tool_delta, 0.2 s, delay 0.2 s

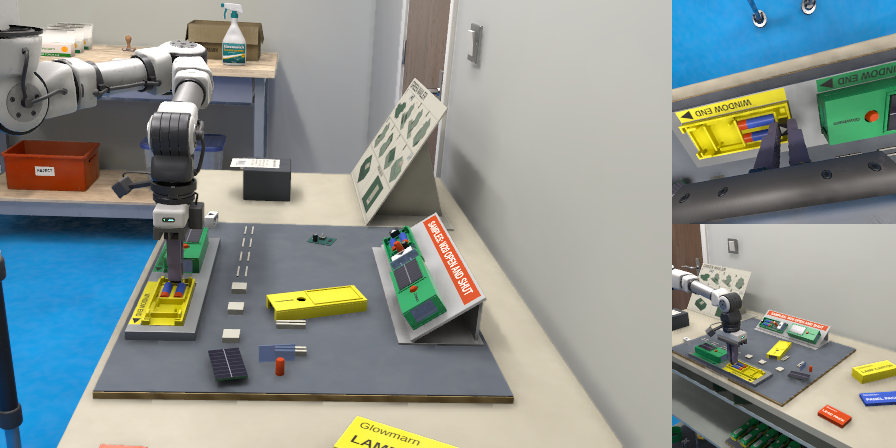R -234 474 1074, 0 100 0, -6 0 100, 11. Base. Camera 1346, 2 33 94, 100 -5 0

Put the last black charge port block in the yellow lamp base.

R500500503500500500515
